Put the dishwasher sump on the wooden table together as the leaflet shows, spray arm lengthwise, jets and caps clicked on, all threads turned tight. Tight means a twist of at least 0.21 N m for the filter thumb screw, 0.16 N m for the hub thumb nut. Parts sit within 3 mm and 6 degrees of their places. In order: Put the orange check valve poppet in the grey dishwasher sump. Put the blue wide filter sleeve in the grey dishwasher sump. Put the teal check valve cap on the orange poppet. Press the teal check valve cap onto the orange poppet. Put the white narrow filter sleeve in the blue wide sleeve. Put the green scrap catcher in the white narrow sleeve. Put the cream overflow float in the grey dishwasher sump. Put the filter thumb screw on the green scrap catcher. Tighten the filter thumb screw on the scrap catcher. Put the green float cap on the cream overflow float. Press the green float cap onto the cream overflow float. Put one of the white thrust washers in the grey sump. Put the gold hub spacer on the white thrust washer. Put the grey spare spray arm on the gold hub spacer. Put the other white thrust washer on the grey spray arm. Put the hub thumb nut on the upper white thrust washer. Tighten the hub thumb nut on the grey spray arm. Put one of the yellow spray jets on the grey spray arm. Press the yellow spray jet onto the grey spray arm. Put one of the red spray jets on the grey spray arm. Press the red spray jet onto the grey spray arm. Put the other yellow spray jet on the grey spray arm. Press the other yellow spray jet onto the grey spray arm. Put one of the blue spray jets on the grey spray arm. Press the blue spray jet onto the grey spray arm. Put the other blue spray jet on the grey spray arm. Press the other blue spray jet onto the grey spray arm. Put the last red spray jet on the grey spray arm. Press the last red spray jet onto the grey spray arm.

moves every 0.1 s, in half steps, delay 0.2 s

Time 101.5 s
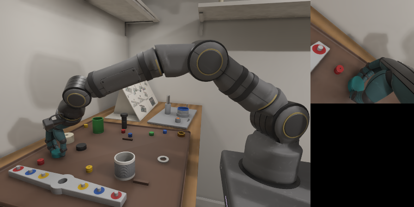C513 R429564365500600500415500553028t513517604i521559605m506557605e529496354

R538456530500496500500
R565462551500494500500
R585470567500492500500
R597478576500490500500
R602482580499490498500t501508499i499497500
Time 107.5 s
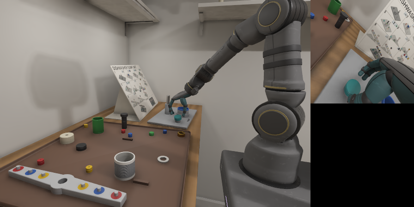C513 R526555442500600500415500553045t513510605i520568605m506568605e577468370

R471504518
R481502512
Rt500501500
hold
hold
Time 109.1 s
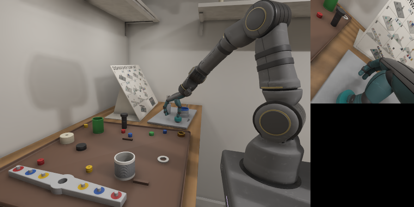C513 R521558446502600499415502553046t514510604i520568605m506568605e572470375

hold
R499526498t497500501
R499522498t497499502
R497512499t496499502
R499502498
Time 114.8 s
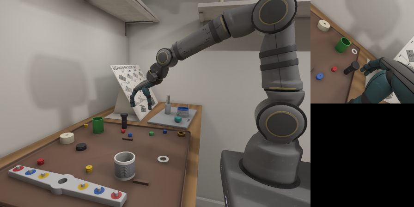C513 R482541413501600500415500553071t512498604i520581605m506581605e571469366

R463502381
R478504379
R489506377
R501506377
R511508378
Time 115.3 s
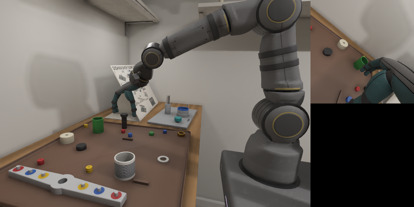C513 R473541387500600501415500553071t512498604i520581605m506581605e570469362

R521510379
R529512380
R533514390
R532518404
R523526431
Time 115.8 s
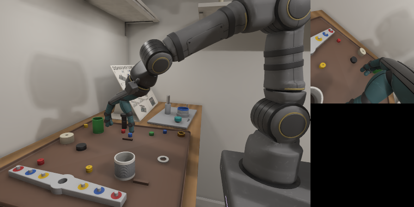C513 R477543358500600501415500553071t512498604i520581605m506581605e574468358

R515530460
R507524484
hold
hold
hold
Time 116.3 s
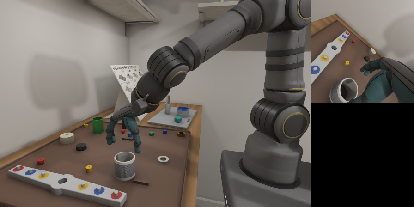C513 R482549346500600501415500553071t512498604i520581605m506581605e573468357

hold
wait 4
R503512501t500506500i500495500m500495500
R504524500
R504532500t500505500i500495500m500495500
R501530502t500505500i500495500m500495500
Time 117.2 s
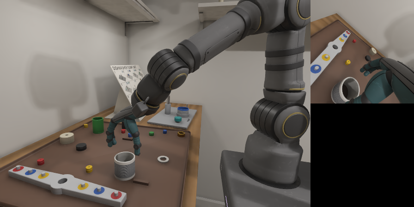C513 R482551346500600500415500553063t513502604i520577605m506578605e572468357

R499524503t500505500i500495500m500495500
R499516503t500505500i500495500m500495500
Rt500505500i500495500m500495500
Rt500505500i500495500m500495500
Rt500505500i500495500m500495500
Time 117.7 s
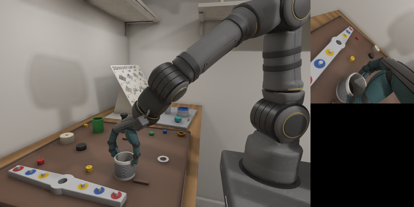C513 R483556346500600500415500553049t513508604i520570605m506570605e570469357

Rt500501500i500499500m500499500
Rt500506500i499498500m500499500
Rt501511499i499496500m500497499
Rt501512499m500496499
Rt501512499i500494500m500494499
Ri500493499
hold
R498494501
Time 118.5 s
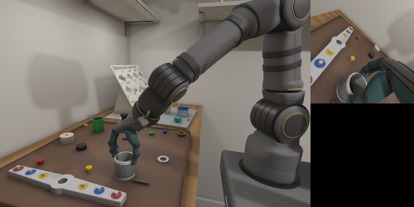C513 R483556346500600500415500553045t513511604i520568606m506569605e570469357

R498486501
R499476503
R500468507
R494462525500502500500
R487460551
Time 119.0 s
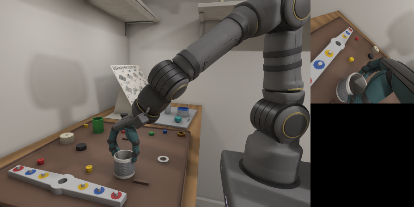C513 R482553346500600500415500553045t513510605i521568605m506568605e572468357

R481464583500504500500
R480472607500506500500
R479476621
R483478627500504500500
R491480628
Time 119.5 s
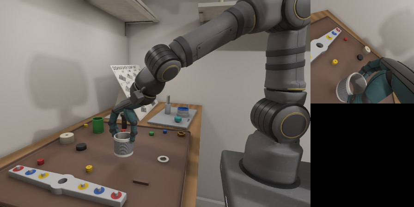C513 R479545362500600500417500555045t513510605i521568605m506568605e574468359

R495482628
R504484627
R511484627
R520486627
R526486625500498500500
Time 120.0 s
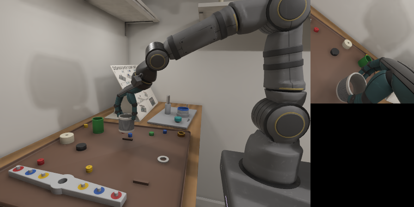C513 R477541391500600500417500556045t513510605i521568605m506568605e573468363

R534488623501496502500
R544488619503494501500
R553490615
R561490613502496499500
R570492607500496500500
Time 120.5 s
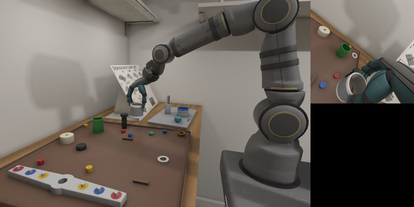C513 R485538419500600500416500555045t513510605i521568605m506568605e571469367

R576492603500496500500
R584492596
R588494591502498499500
R594496585502498499500
R598498580
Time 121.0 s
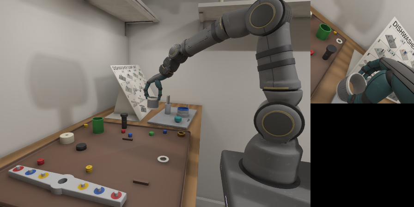C513 R502536443500600500415500553045t513510605i521568605m506568605e572470372

R602498576
R605500569
R602506561500502500500
R592514553
R568524537
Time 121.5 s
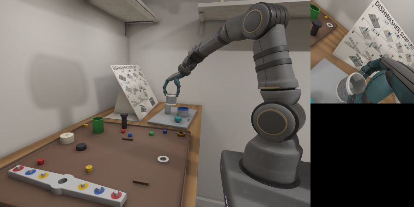C513 R525536461500600500415500552045t513510605i521568605m506568605e573471378

R540530522
R517522508
hold
R500502500
hold
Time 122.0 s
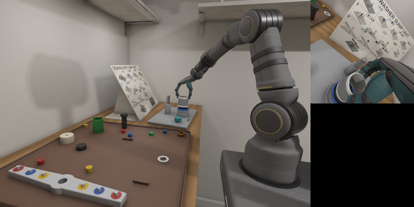C513 R537541468500600500415499553045t513510605i521568605m506568605e573472382

hold
hold
hold
R499500498
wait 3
R500502500504500507500
R502504499509500511500
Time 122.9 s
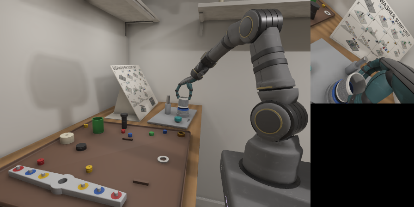C513 R537541467500600500415500553045t513510605i521568605m506568605e573472382

R503506498510502512500
R503508498508502509500
R505506497
R505504497
R505504497499498498500
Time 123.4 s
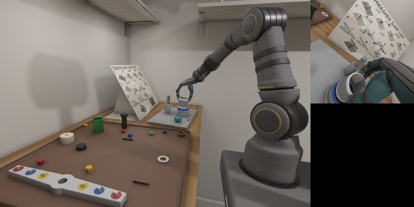C513 R537542467493600506416491553045t513510605i521568605m506568605e575471380

R502506499497500495500
R497508502495500492500
R492510505494500490500
R490520506494500490500
R492530505495500492500
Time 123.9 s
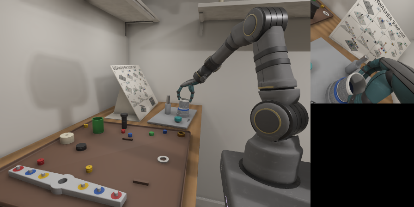C513 R538544467496600504415494553045t513510605i521568605m506568605e574472381

R495534503497500495500
R497534499
R500528500
R500518500
R498510501
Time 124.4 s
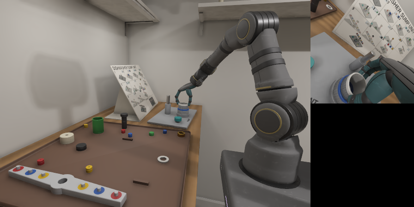C513 R537551467500600501415500553045t513510605i521568605m506568605e572473385

R498506501
hold
hold
hold
R499500498t501509499i499496500m500496499
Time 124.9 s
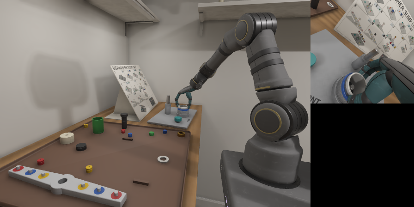C513 R537553468500600501415500553045t513510605i521568605m506568605e571473385

Rt500503500i500499500m500499500
Rt500499500i500501500m500501500
R498494501t500499500i500501500m500501500
R497478499t500498500i500502500m500502500
R495462492t500498500i500502500m500502500
R483456466t500495500i500505500m500505500
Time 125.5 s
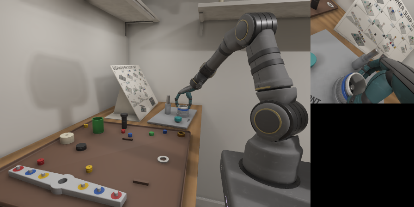C513 R537552467500600501415500553049t513508605i521570605m506570605e572473385

R467460436500498500500t500494500i500507500m500506500
R450470409497496499500m500505500
R438478397497494499500
R429484394500494500500i499501500
R422486398500492500500
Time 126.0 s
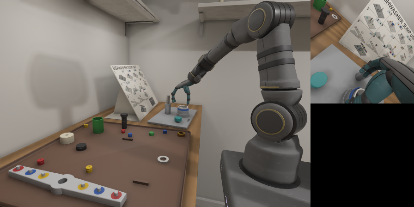C513 R529544452501600501414500551062t513502605i521577605m506577605e577469372

R415488402498490501500
R409492408497490499500
R404494414497490499500
R397494423500492500500
R391496431498494501500
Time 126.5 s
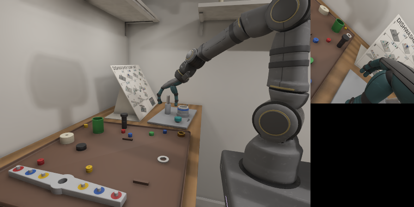C513 R510541430501600501411500545063t513502605i520578605m506577605e581468364

R386498439498496501500
R380500448
R378500456
R374502465501504502500
R373504474501508502500
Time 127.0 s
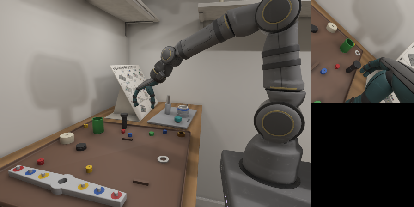C513 R483541416501600500410501543063t513502605i520578605m506577605e571469368

R372506484499510503500
R374508491499512503500
R380512500499512503500
R392518504501512502500
R422526507
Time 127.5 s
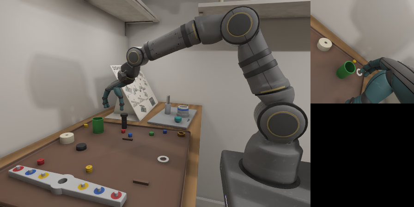C513 R454542411501600500413500549063t513502605i520578605m506577605e550478373

R454532505500506500500
R482524504
hold
R499500503501500502500
hold
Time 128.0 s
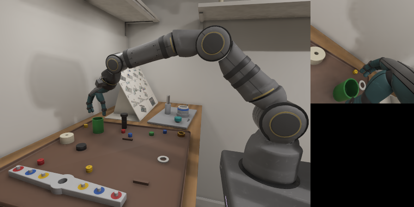C513 R443547412501600500415501553063t513502605i520578605m506577605e539486374

hold
R500500500
hold
R501506502t500505500i500495500m500495500
R502518503
R502528503i500495500m500495500
R501532502t500504500i500495500m500495500
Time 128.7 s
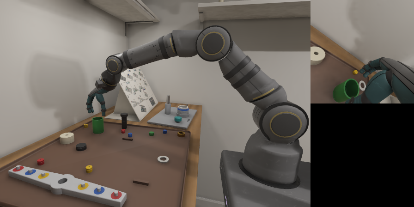C513 R443549412500600500415500553056t513505605i520574605m506573605e539486374

R501528502t500504500i500495500m500495500
R501522502t500504500i500495500m500495500
R501512502t500504500i500495500m500495500
Rt500504500i500495500m500495500
Rt500504500i500495500m500495500
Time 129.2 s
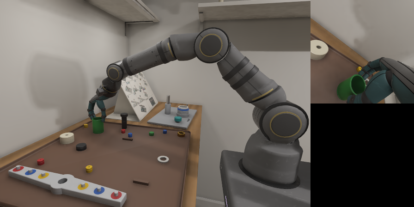C513 R443555412500600500415500553044t513510605i520566605m506566605e538487374

Rt500500499i500495500m500495500
Rt500501500i500499500m500499500
Rt500507499i500499499m500499499
Rt501512499i500498499m500498499
Rt501512499i500496500m500496499
